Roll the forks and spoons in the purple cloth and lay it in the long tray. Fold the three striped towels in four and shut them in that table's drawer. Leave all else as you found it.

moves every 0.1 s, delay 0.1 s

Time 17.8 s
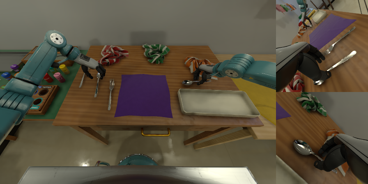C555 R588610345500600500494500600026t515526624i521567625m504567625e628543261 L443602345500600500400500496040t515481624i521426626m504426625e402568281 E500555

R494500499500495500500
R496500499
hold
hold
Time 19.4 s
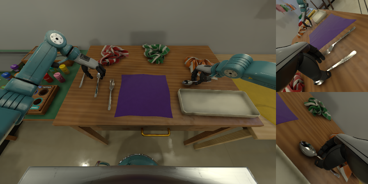C555 R585610344500600500487500599016t515531624i521563625m504562626e627543262 L443602345500600500400500496040t515481624i521426626m504426625e402568281 E500555

Rt500504500i500496500m500494499
Rt500504500i500496500m500494499
Rt500504500i500496500m500495500
Rt499500500i500495500m501500500
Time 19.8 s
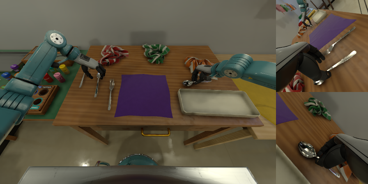C555 R585610344500600500487500599006t515535624i521558625m504555625e627543262 L443602345500600500400500496040t515481624i521426626m504426625e402568281 E500555

Rt500499500i500495500
Ri500495500
Rt501506499i500498499m500498500
Rt501514496i500495497m500495498
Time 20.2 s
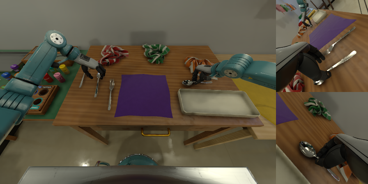C555 R585610344500600500487500599005t515534625i521553626m505555625e627543262 L443602345500600500400500496040t515481624i521426626m504426625e402568281 E500555

Rt502520493i499491495m500493497
Rt502519493i499489495m500493497
Ri499488495
Rt501518493
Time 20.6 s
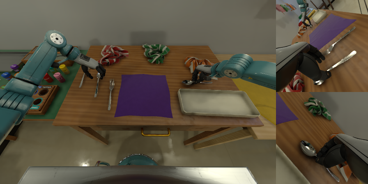C555 R585610344500600500487500599001t516538624i521554625m504553625e627543262 L443602345500600500400500496040t515481624i521426626m504426625e402568281 E500555

hold
hold
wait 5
R500497500
R500495500
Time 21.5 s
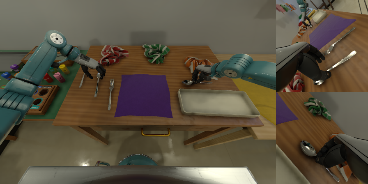C555 R585610344500600500487500599001t515538624i521554625m504553625e627543262 L443602345500600500400500496040t515481624i521426626m504426625e402568281 E500555

R500492500
R499490500
R499489500
R499489500
